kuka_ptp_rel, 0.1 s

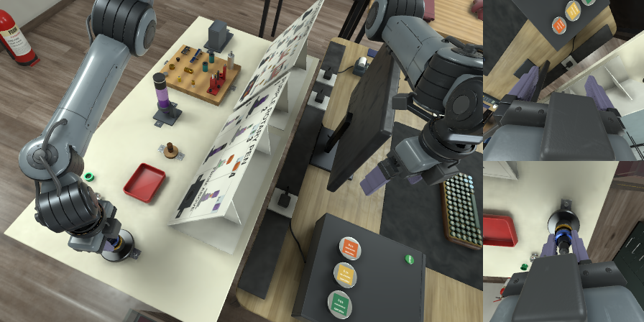R joints 23 24 23 46 -43 -73 -57, 479 -533 955, 0 0 -100, 93 -37 0, 31. L joints 35 -12 -20 74 7 -110 17, 573 32 1181, 0 0 -100, 0 -100 0, 94. Torso joints 706. Base. Camera 698 -355 1610, -46 23 -86, 28 95 11

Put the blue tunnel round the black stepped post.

R: PTP_REL {A1 -0.03, A2 0.02, A3 -0.15, A4 -0.19, A5 0.20, A6 0.23, A7 -0.11}
R: GRIP(0.4)
